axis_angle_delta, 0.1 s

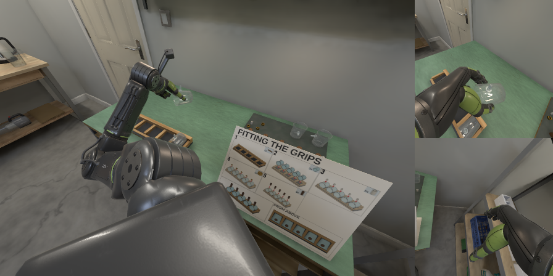R 505 -190 505, 0 0 -100, 100 0 0, 96, tips 15 -12 123, 21 106 124, 4 106 125, -13 107 122, -28 104 102. L 185 676 261, 63 3 -78, 15 -98 9, 52, tips 15 -12 125, 24 -78 125, 6 -81 126, -10 -43 56, -22 -42 51. Base. Head 66 46. Camera 53 75 615, 28 63 -72, 91 -41 0

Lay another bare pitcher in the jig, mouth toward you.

right position: 0.0 0.0 0.0
left position: -3.5 0.0 -0.6; rotation: 0.04 -0.34 0.94 8.5; gripper: 3.7; thumb: 0.3 -3.6 -0.9; index: -0.2 1.7 -0.3; middle: 0.0 1.9 -0.4; ring: 0.0 0.0 0.0; little: 0.0 0.0 0.0
base: 0.0 0.0 0.0
head: -0.1 0.0
